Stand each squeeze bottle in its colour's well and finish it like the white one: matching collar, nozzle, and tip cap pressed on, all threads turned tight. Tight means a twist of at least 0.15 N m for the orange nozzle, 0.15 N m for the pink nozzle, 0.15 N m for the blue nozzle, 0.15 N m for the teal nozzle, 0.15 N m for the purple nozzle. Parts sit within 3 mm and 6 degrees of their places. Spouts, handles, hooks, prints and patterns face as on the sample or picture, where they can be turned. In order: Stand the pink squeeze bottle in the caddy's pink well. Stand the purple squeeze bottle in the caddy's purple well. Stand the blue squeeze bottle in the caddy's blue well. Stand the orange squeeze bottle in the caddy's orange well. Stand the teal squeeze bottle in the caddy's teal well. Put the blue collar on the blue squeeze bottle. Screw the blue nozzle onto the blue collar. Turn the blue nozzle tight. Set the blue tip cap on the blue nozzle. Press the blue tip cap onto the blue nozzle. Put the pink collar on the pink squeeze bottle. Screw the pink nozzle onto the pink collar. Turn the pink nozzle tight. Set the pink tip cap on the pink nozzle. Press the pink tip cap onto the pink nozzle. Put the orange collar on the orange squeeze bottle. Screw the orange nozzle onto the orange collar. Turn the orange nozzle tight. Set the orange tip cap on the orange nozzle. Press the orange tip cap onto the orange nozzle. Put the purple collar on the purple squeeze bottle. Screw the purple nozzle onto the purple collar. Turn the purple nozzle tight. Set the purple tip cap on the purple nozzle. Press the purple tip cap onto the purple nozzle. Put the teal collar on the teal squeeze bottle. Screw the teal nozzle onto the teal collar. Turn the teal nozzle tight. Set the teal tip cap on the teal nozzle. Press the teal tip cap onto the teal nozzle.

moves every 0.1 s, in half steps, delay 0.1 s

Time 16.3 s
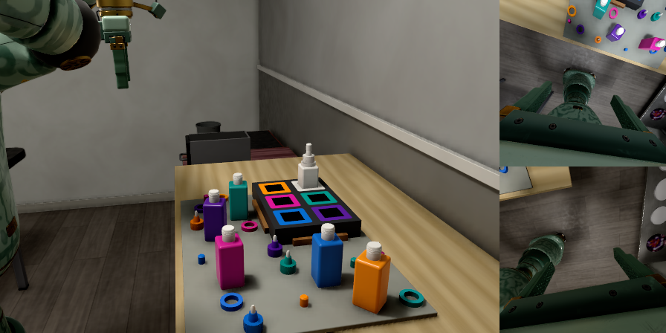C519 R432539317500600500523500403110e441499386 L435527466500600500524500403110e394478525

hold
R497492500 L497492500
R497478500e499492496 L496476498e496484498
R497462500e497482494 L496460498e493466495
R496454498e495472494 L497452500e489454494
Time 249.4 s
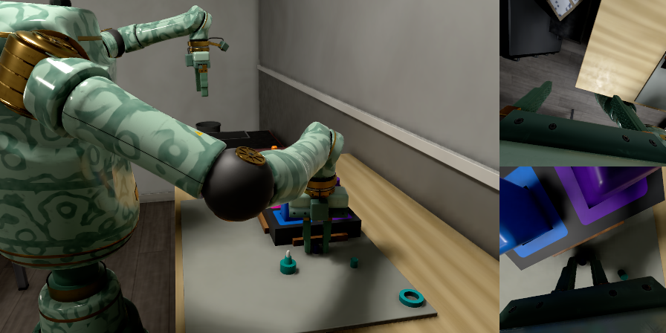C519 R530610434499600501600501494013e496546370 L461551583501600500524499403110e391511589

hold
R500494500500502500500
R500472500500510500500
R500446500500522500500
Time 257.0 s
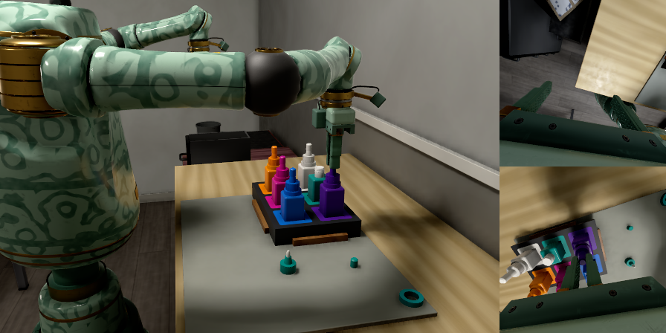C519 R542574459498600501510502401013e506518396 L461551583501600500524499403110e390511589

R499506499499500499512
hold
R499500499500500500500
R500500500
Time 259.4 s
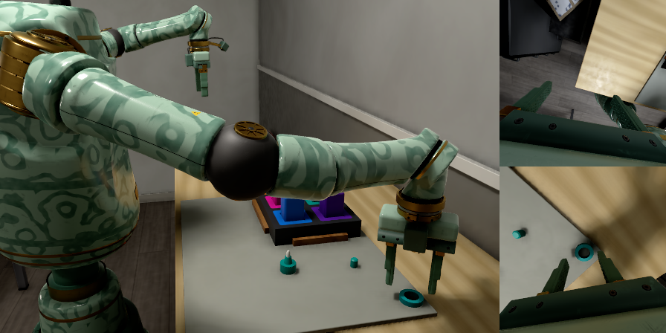C519 R564604394500600501591501459054e498537367 L461551583501600500524499403110e390511589

hold
R503514500
R506528500
R504528502500502500500
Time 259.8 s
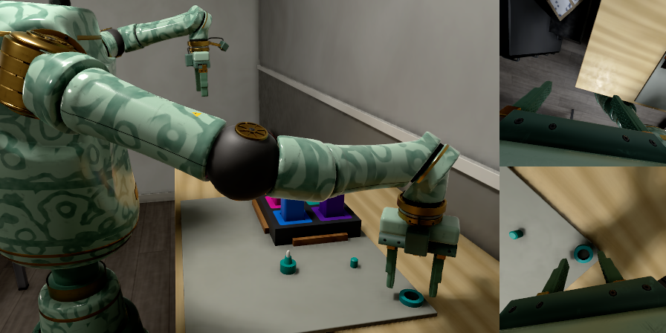C519 R564607394500600501591501459054e498538367 L461551583501600500524499403110e390511589

R501518501
R500510500
hold
hold
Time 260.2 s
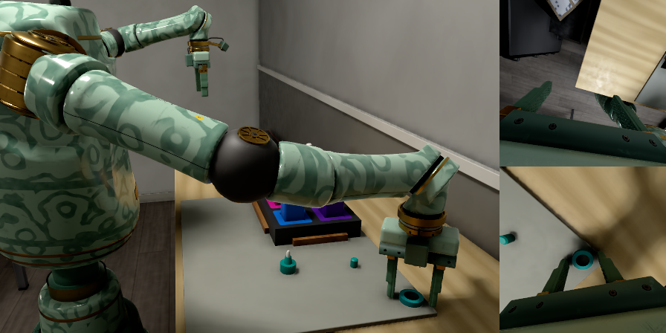C519 R565610395500600501591501458054e498540370 L461551583501600500524499403110e390511589

R499500501500500500468
hold
hold
hold
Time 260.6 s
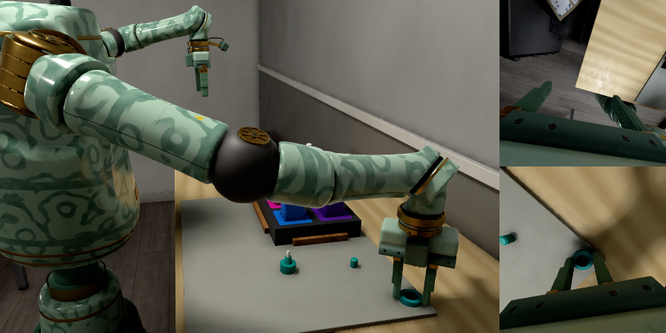C519 R565611395500600501591501458035e498540370 L461551583501600500524499403110e390511589

R499494501500498500500
R495474510501492499500
R492452524501484499500
R484440552500474500500
R479440578499466501500
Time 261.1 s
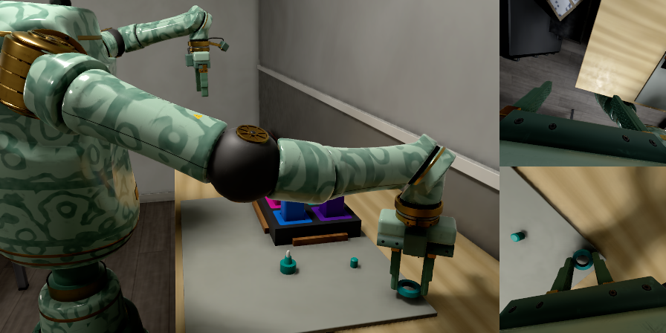C519 R564607396500600501593500462035e498538368 L461551583501600500524499403110e390511589

R474442591499462501500
R472440595500460500500
R472440592500460500500
R472440592501460501500
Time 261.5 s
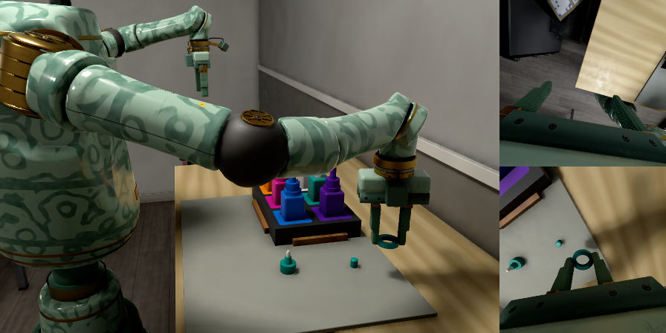C519 R558592416500600501600500491035e501534371 L461551583501600499524499403110e390511589

R472440592501460501500
R472440592500460500500
R472440592500462500500
R471444593500462500500
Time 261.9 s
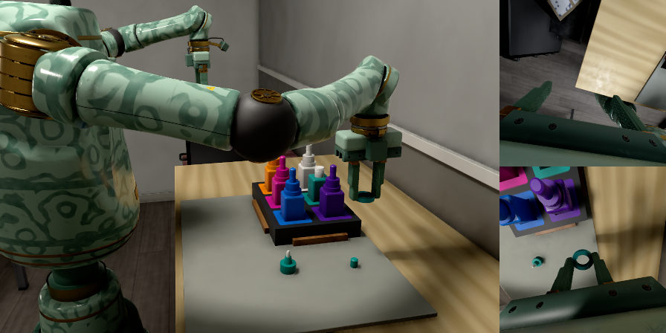C519 R552579436500600501598500521035e504529381 L461551583501600500524499403110e390511589

R470456599500462500500
R470470602500460500500
R470488605500460500500
R468504606501462501500
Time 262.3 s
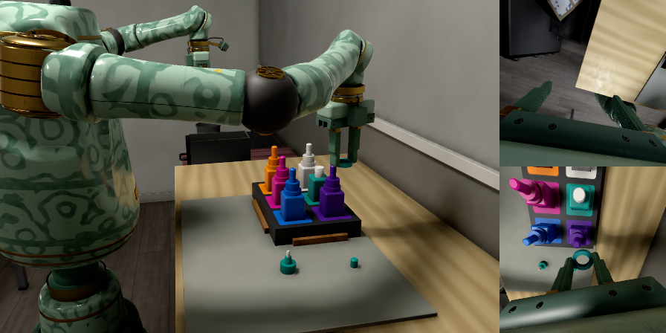C519 R546570457499600501588500548035e506524397 L461551583501600500524499403110e390511589

R471520593500462500500
R477532574501462499500
R485534546501468499500
R493530522501474499500
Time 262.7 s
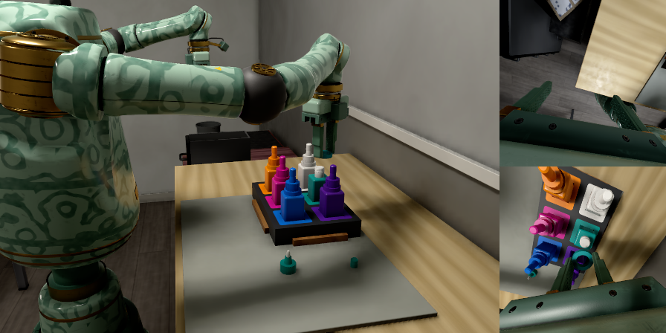C519 R540572475498600501572501569035e503526415 L461551583501600500524499403110e390511589

R498518507500486500500
hold
hold
hold
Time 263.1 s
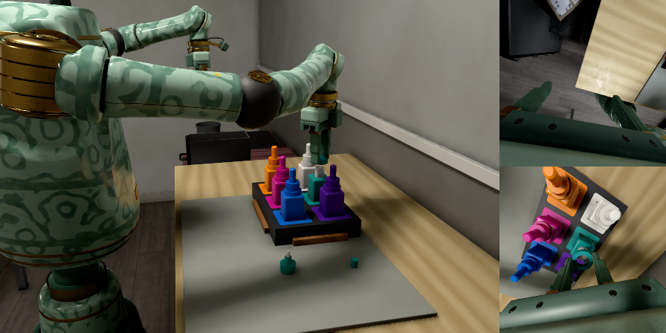C519 R539578480498600501561500579035e501528418 L461551583501600500524499403110e390511589

hold
hold
hold
R500500497
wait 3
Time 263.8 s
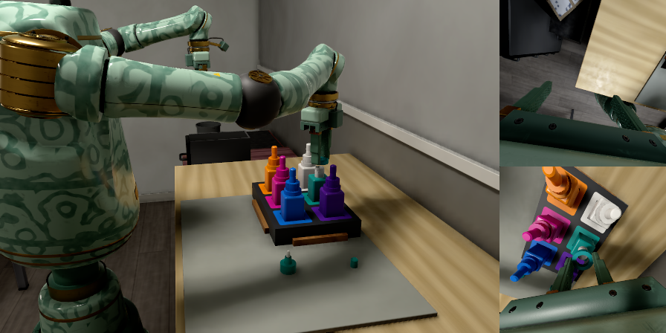C519 R539578480498600501561500579035e502528418 L461551583501600499524499403110e390511589

R497506500
R497512500
R499512501
R500512500
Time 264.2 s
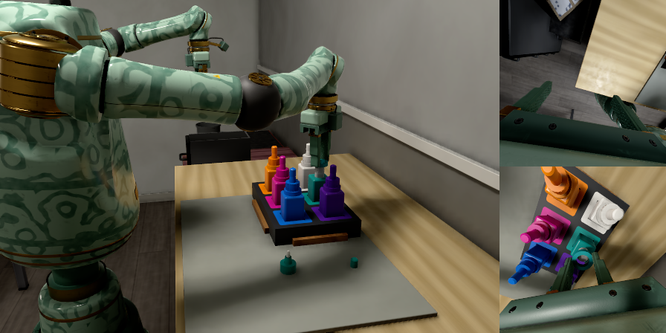C519 R539579480498600501561500579035e501529418 L461551583501600499524499403110e390511589

R499512499
R499514499
R500520500
R500524500
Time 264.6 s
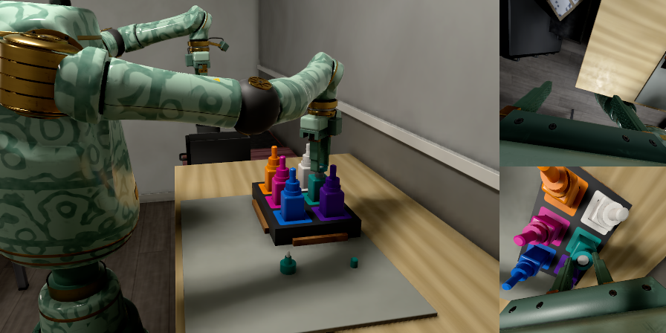C519 R539583480498600501561500579035e501531418 L461551583501600500524499403110e390511589

R499518499
R499510499
R500504500
hold
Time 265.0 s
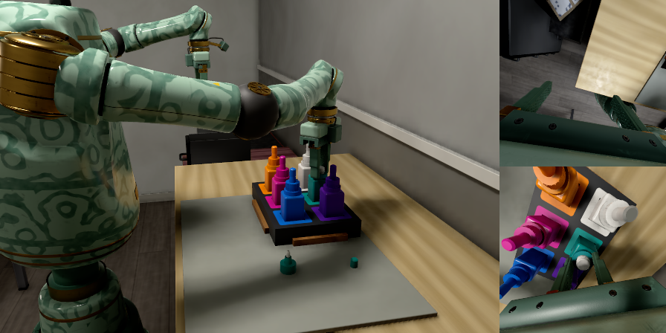C519 R539586480499600501561500579035e500533418 L461551583501600500524499403110e390511589

hold
hold
R499500499500500500514
hold
hold
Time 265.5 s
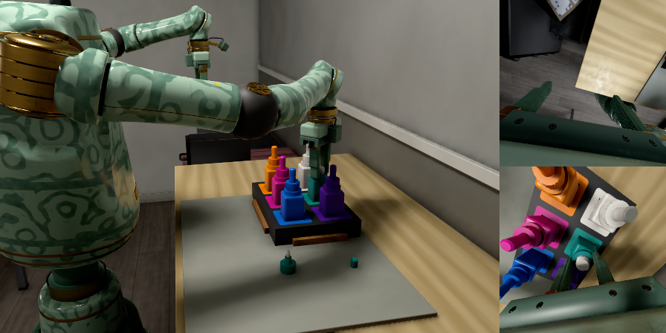C519 R539586480499600501561500579049e500533418 L461551583501600499524499403110e390511589

hold
R497484497500492500500
R495460491500480500500
R489442472500472500497
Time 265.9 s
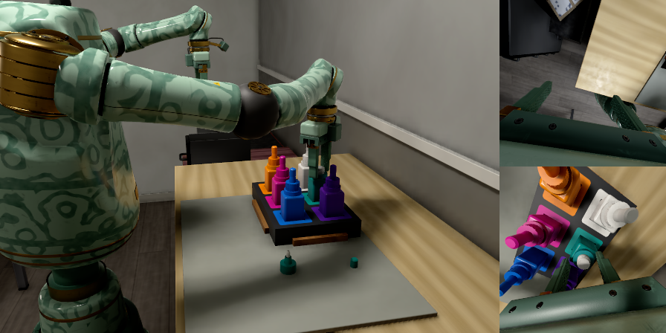C519 R538584479498600501557500582049e501532418 L461551583501600499524499403110e390511589

R478438445500468500500
R469444423500468500500
R464452412501470501500
R461468406500468503500
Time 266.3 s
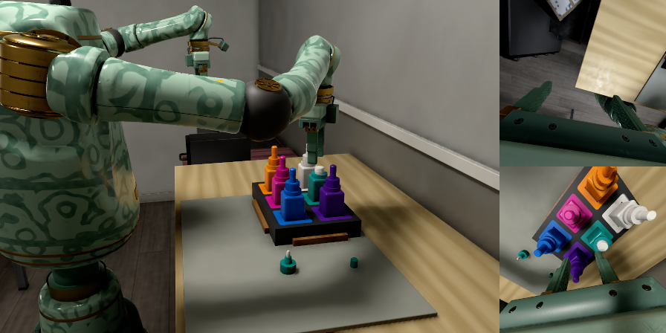C519 R534572467499600502537498593046e504529404 L461551583501600499524499403110e390511589

R460486401497468503500
R459502400497468503500
R459516403500468503500
R463538410500468503500
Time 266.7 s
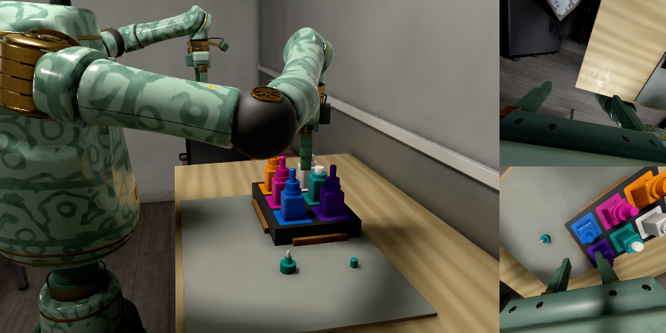C519 R525569446499600502514498599046e504529381 L461551583501600499524499403110e390511589

R466560420499468501500
R470572427499470501500
R471576429499470501500
R474572435499468501500
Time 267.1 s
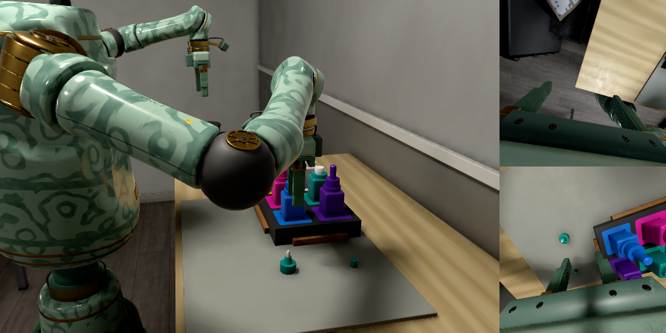C519 R518582429498600502491498600046e496539363 L461551583501600499524499403110e390511589

R476562443499468501500
R482550459499472501500
R491540478500476500500
R496526493500484500500
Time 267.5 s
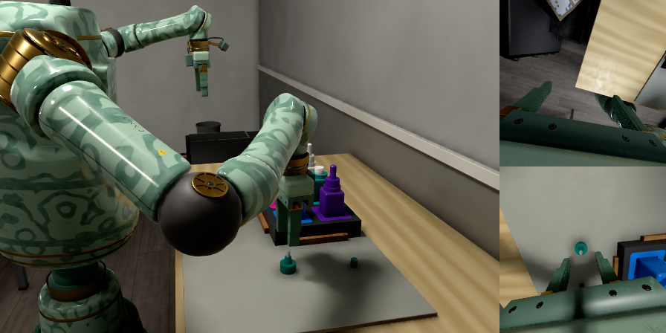C519 R514595419497600502469497595046e486548353 L461551582501600499524499403110e390511589

R497512497
hold
hold
hold
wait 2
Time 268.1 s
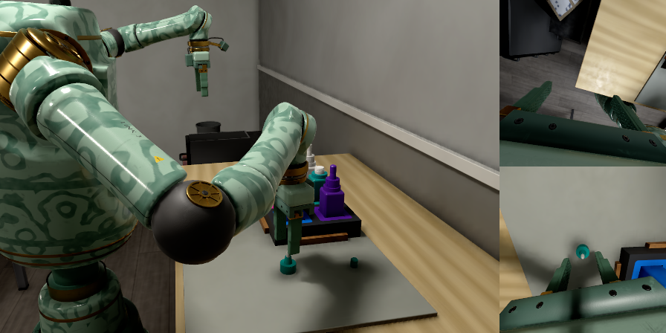C519 R514597418497600502465497593046e484550352 L461551583501600500524499403110e390511589

R500500503
hold
hold
hold
R500520500
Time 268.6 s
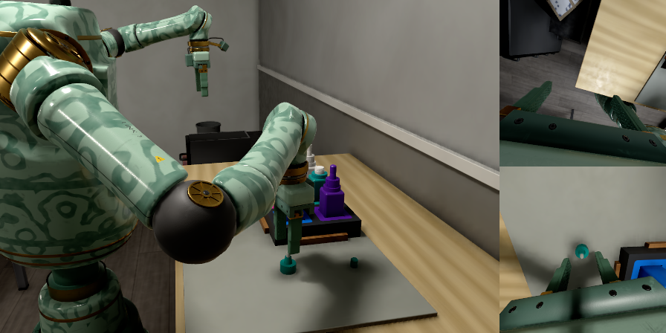C519 R514597418497600502465497593046e484550353 L461551583501600500524499403110e390511589

R501542499
R501550499499498499500e481536509
R500546500
R499534499
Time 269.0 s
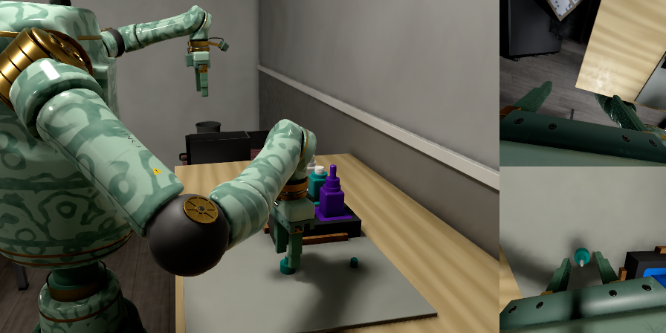C519 R514604418497600501464498593046e482555354 L461551583501600500524499403110e390511589

R500516500
R499506501
R500502500
hold
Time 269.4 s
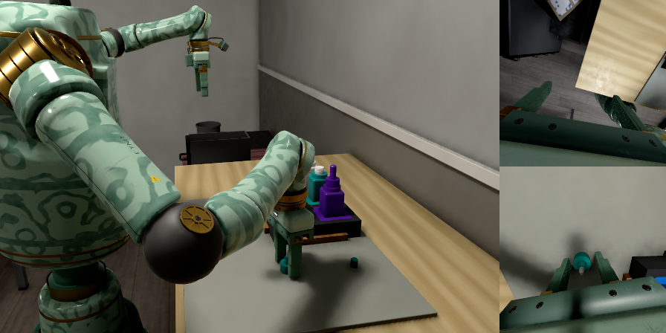C519 R514609419498600501464498593046e480558355 L461551583501600500524499403110e390511589

hold
R499500499500500500468
hold
hold
hold
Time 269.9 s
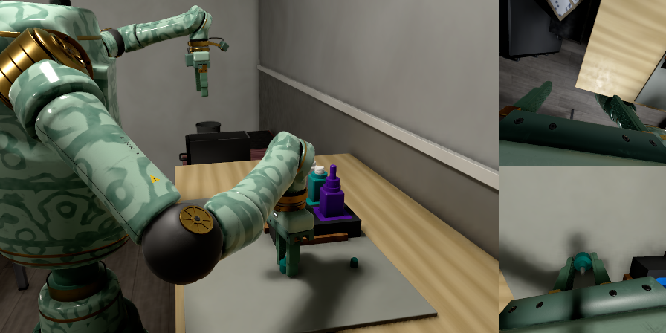C519 R514610418498600501464498593029e480558355 L461551583501600500524499403110e390511589

R501494501
R503472506500494500500
R505448514500486500500
R512428535500476500500
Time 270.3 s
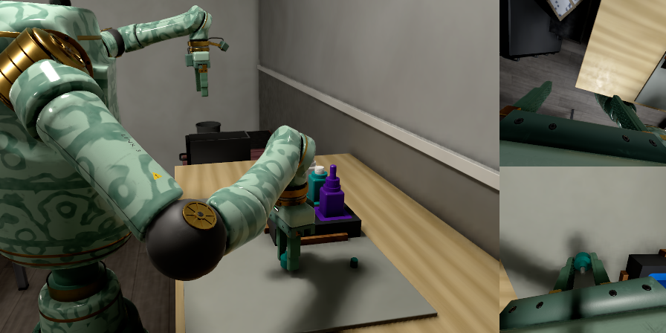C519 R515606419498600501461498592029e481557355 L461551583501600500524499403110e390511589

R520418555501468501500
R523414562501464501500
R523414562500464500500
R523414562500464500500
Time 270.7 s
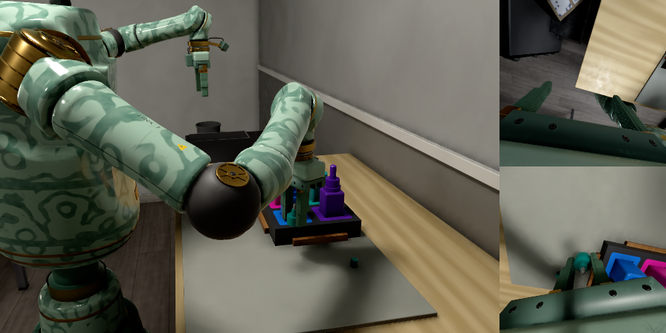C519 R519588431497600501440497580029e491548363 L461551583501600500524499403110e390511589

R525414564500464500500
R527426570500464500500
R530442578500464500500
R535468590501464499500
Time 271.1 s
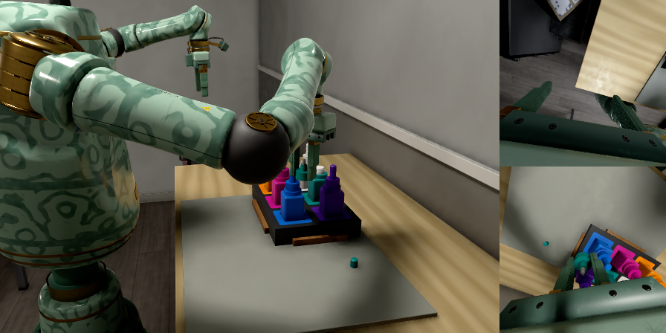C519 R525572445497600500421497561029e501537377 L461551583501600500524499403110e390511589

R540490599501464499500e509492607
R541506600501464499500e498504615
R540516596501464499500
R535524584501466499500
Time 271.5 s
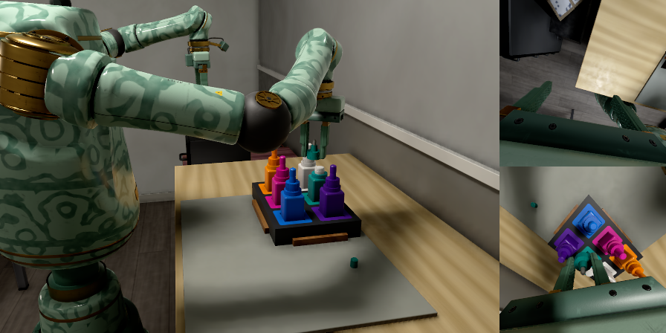C519 R533570466496600500407496537029e504533401 L461551583501600500524499403110e391511589

R527528570500466497500
R516530545502470496500
R509528522502476496500
R505520506501488499500
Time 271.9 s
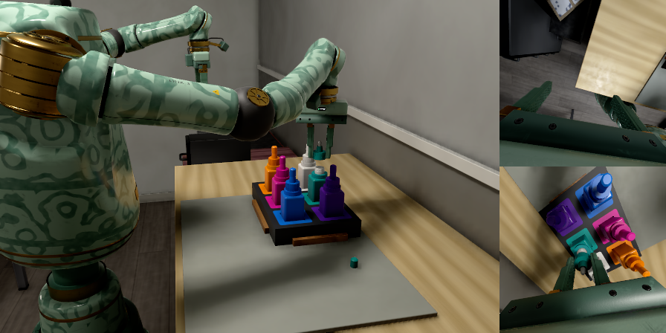C519 R538575479497600501401497514029e499534421 L461551583501600500524499403110e391511589

R503508500500496500500
hold
hold
R497506497
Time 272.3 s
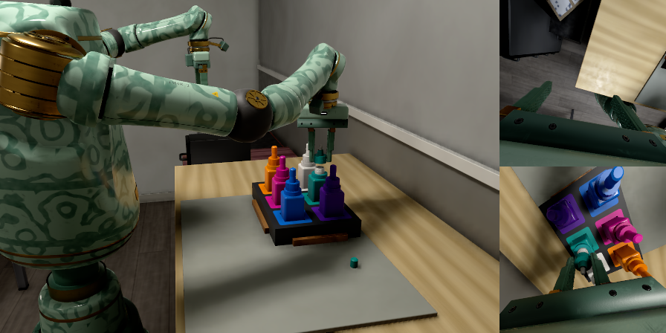C519 R539577480498600501401498510029e498535422 L461551583501600499524499403110e391511589

R497514497501502499500
R499516499
R499516499500500500500
R499512499
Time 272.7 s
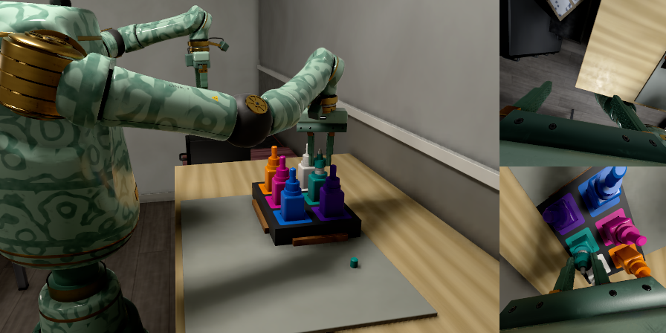C519 R539580480498600501401498511029e498537422 L461551583501600499524499403110e390511589

R499510499500508500500
R499506499500546500500
R497502500500588500500
R497502500501608501500
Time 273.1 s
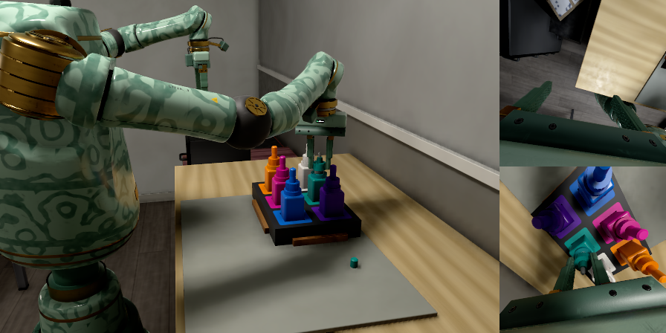C519 R539582480498600501406498533029e498538421 L461551583501600499524499403110e390511589

R497502500501612501500
R499502501500612500500
R499504501500612500500
R499504501501612499500
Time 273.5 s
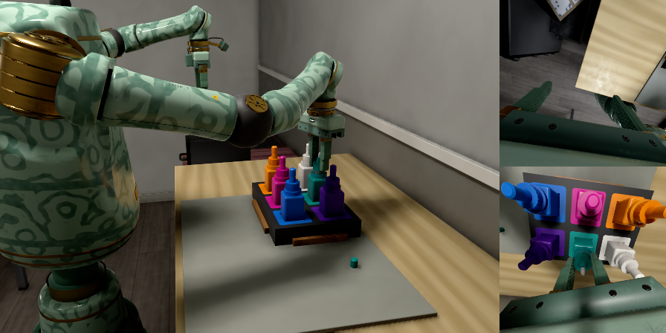C519 R538582480498600501460498592029e498537421 L461551583501600500524499403110e391511589

R499504501501614499500
R499504501501614499500
R500504503503612500500
R501504501503612500500
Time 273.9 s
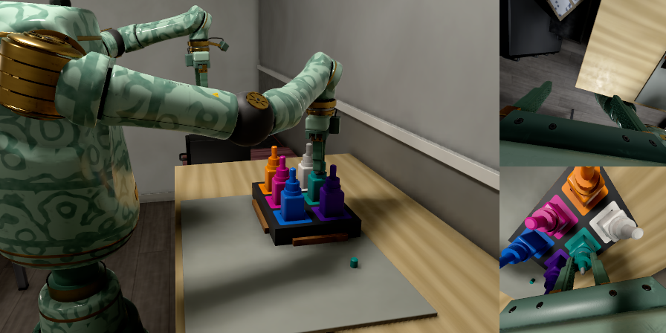C519 R538582480499600501541499591029e499536420 L461551583501600500524499403110e390511589

R501504501501612499500
R501504501501612499500
R503504500501612499500
R503504500501614499500
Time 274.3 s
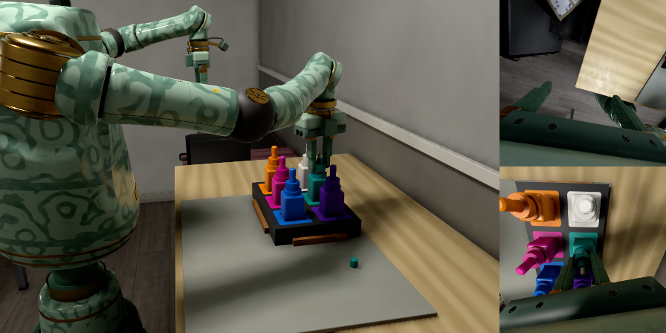C519 R538582480499600501595501531029e499535420 L461551583501600500524499403110e390511589

R504504499501612499500
R504504499501612499500
R504504499500614497500
R503504497500614497500
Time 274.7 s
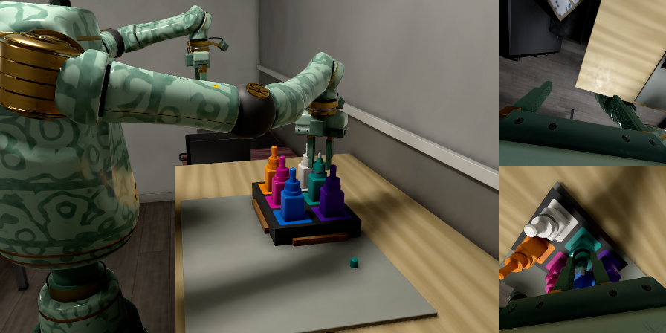C519 R539582480498600501587502451029e500533420 L461551583501600500524499403110e390511589

R504504496500612497500
R504504496500612497500
R503504495499612499500
R503504495499612499500
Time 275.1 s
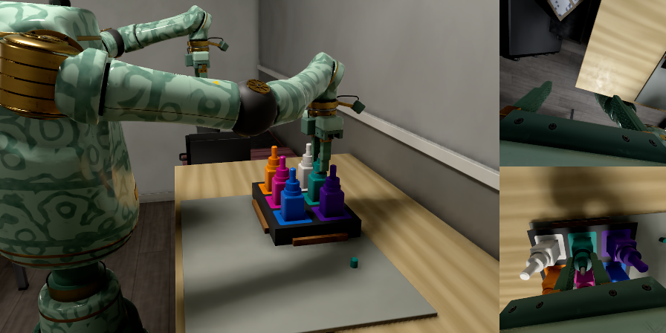C519 R539582480498600501522501403029e500532420 L461551583501600500524499403110e390511589

R503504495499614499500
R500504494499614499500
R500504494499614499500
R500504494499612499500
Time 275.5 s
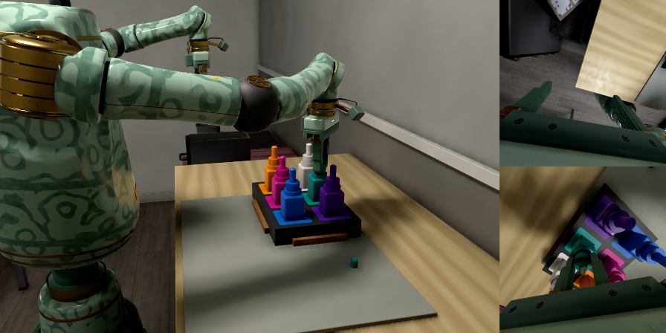C519 R539582480498600501443500418029e501530419 L461551583501600499524499403110e390511589

R500504494500604500500
R500504494500568500500
hold
R500504497
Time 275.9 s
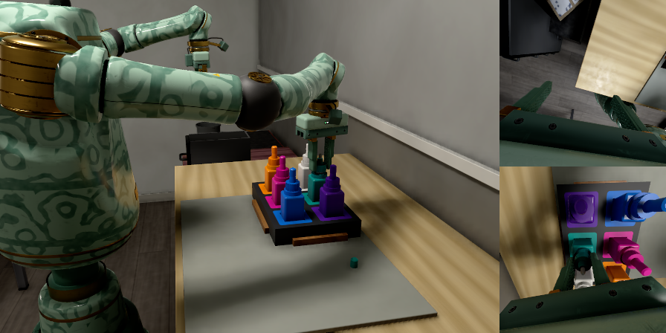C519 R539582479498600502406499465029e502529417 L461551583501600499524499403110e390511589

hold
R500504497497500500510
R500504497497500500508
hold
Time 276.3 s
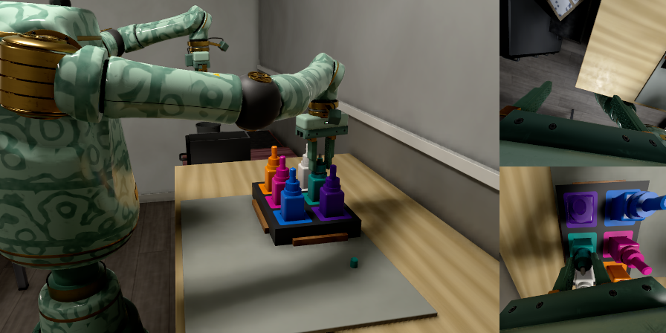C519 R539583479498600501406498465039e502529417 L461551583501600499524499403110e390511589

hold
R499498499500494500500
R500498500500454500500
R500498500500412500500
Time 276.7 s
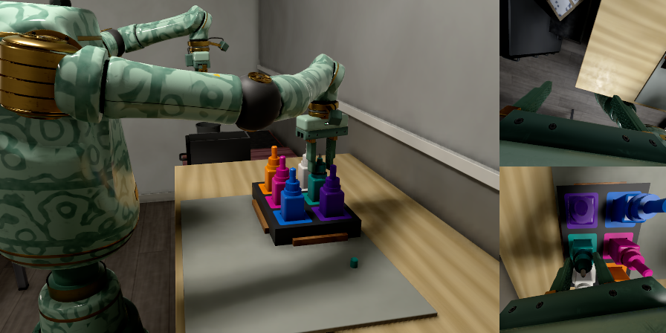C519 R539583479498600500409498460037e502529418 L461551583501600499524499403110e391511589

R499500501500392500500
R499500499500390500500
R499498499500390500500
R500498500500388500500
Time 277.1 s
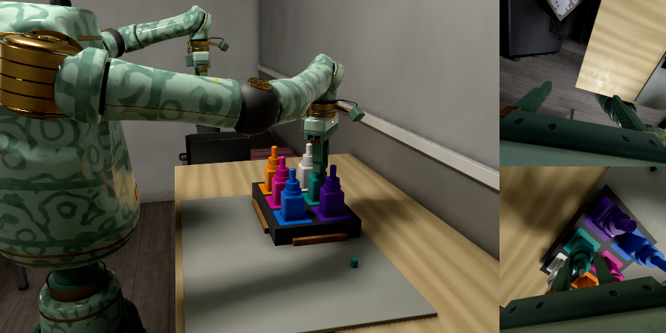C519 R539583479498600500464500407037e501531418 L461551583501600499524499403110e390511589

R500500500500388500500
R499500499499388499500
R500498500499388499500
R500498500499390501500
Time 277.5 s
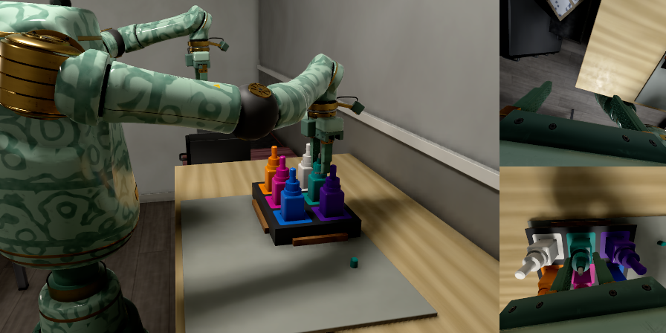C519 R539583479499600501545501411037e500533418 L461551583501600499524499403110e390511589

R499498501499390501500
R497500500500388500500
R497498500500388500500
R500498500499390499500
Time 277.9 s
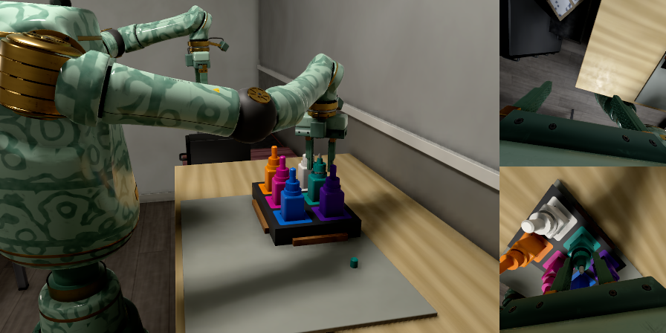C519 R539583479499600501597501474037e500535419 L461551583501600499524499403110e390511589

R500500500499390499500
R499500501500388500500
R499498501500388500500
R500498500500388500500
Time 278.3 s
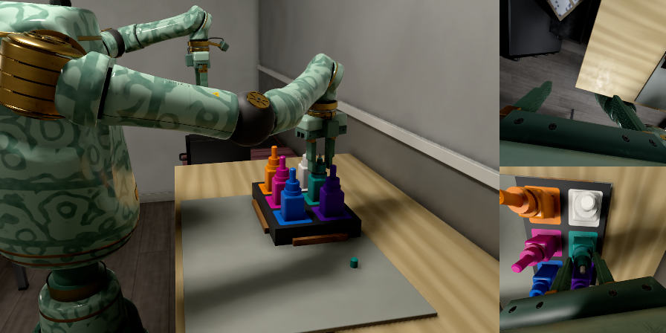C519 R539583480499600502584500554037e499536420 L461551583501600499524499403110e390511589

R499498499500388500500
R497498500500388500500
R499498501499390499500
R499500501499398499500
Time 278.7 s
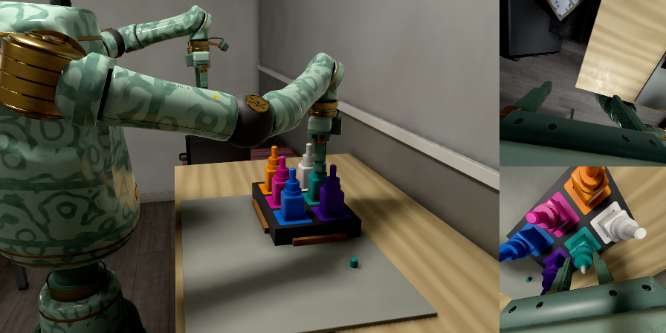C519 R539582480498600502517498599037e498537420 L461551583501600500524499403110e390511589

R500498500500436500500
R499498499500476500500
hold
R500500500500500500477
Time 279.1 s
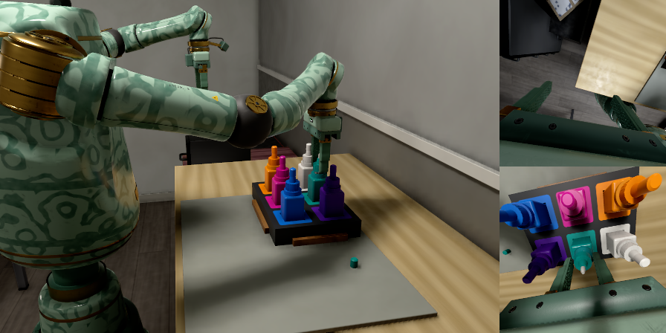C519 R539582480498600502478498597037e498537421 L461551583501600500524499403110e390511589

hold
hold
hold
R499498499500508500500
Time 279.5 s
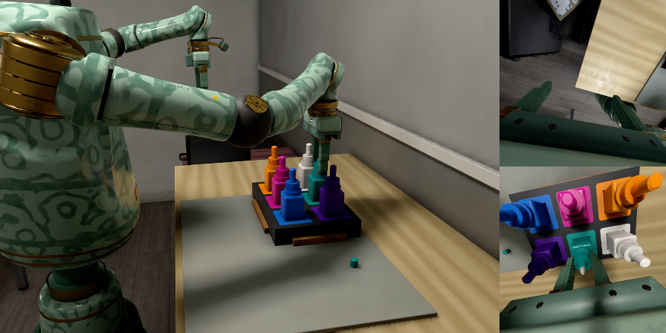C519 R539582480498600501478498597029e498537421 L461551583501600499524499403110e390511589

R499500499500546500500
R500500500501588499500
R500500500501608499500
R500500500501612499500
